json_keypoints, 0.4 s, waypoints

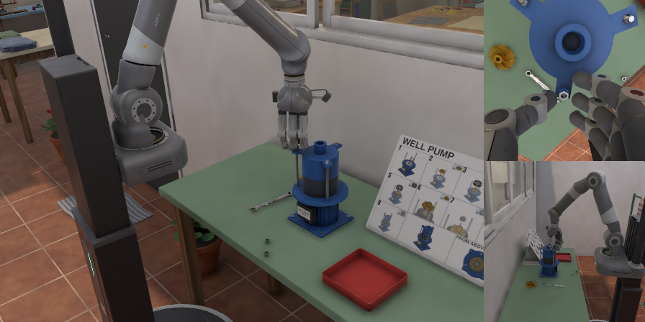R 469 -174 271, -1 0 -100, -74 -67 1, 18, tips 0 -22 176, 30 19 178, 0 20 178, -30 19 178. Camera -330 -1245 891, 44 78 -45, 85 -53 -8
{"arm": {"points": [470.3, -173.9, 391.3, 483.6, -160.9, 271.2, 455.2, -186.7, 271.4], "thumb": [0.0, -21.6, 176.0], "index": [30.3, 19.1, 177.9], "middle": [0.0, 20.0, 177.9], "ring": [-30.3, 19.0, 177.8]}}

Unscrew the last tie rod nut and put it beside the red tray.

{"arm": {"points": [469.8, -174.0, 386.3, 488.6, -176.4, 266.2, 450.6, -171.6, 266.3], "thumb": [0.0, -21.5, 176.1], "index": [30.3, 19.1, 177.8], "middle": [0.0, 20.6, 178.7], "ring": [-30.3, 18.6, 177.8]}}
